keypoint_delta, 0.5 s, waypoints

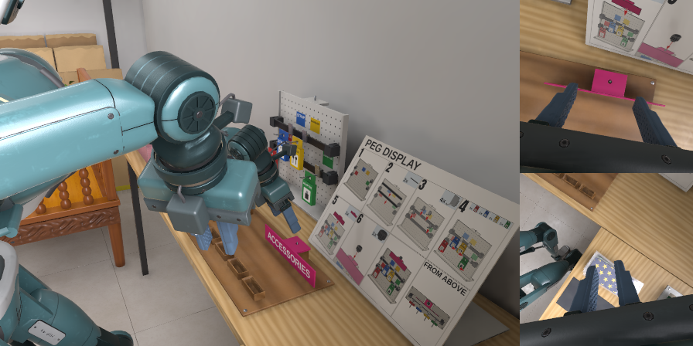R -50 266 423, 10 91 40, 96 1 -28, 22. L 56 458 817, 38 90 20, 44 1 -90, 74. Base. Camera 574, 0 39 92, 100 0 0

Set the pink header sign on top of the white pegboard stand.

R500500500 L501520491499499500500499501 B500500500
